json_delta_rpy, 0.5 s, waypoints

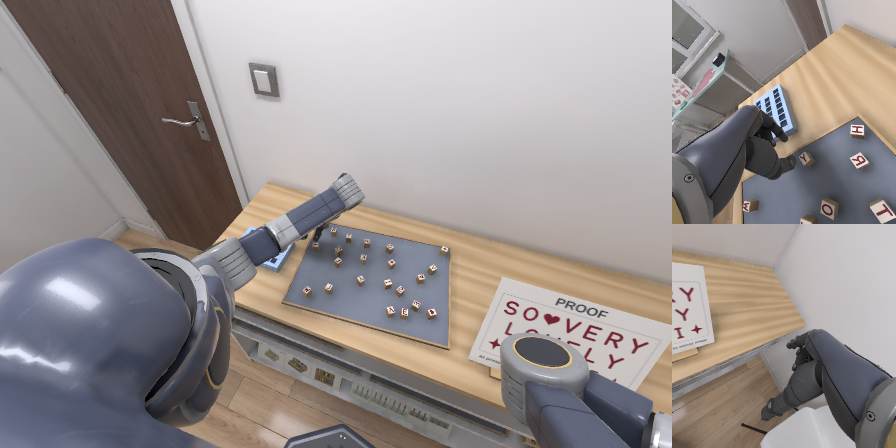R 335 -444 257, 0 0 -100, 68 -73 0, 72, tips 15 -12 123, 15 106 124, 6 44 75, -10 40 66, -22 39 60. L 506 393 76, 0 0 -100, 29 -96 0, 13, tips 15 -27 124, 15 -66 126, 6 -44 75, -10 -41 66, -22 -39 60. Base. Head 32 47. Camera 102 43 701, 58 36 -73, 53 -85 0

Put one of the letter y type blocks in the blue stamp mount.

{"right": {"position": {"x": -0.1, "y": 0.1, "z": 0.0}, "thumb": {"thumb_x": -0.2, "thumb_y": 0.3, "thumb_z": 0.1}, "index": {"index_x": 0.3, "index_y": 0.1, "index_z": 0.5}, "middle": {"middle_x": 0.0, "middle_y": 0.2, "middle_z": 0.1}, "ring": {"ring_x": 0.0, "ring_y": 0.2, "ring_z": 0.2}, "little": {"little_x": 0.4, "little_y": 0.7, "little_z": 0.7}}, "left": {"position": {"x": 7.0, "y": -13.0, "z": -13.7}, "rotation": {"roll": 0.0, "pitch": 0.3, "yaw": 10.0}, "thumb": {"thumb_x": 0.1, "thumb_y": 0.3, "thumb_z": 0.0}, "index": {"index_x": -0.6, "index_y": -0.8, "index_z": 0.1}, "middle": {"middle_x": -0.2, "middle_y": 0.1, "middle_z": 0.0}, "ring": {"ring_x": 0.0, "ring_y": -0.2, "ring_z": 0.0}, "little": {"little_x": 0.3, "little_y": 0.0, "little_z": 0.3}}}
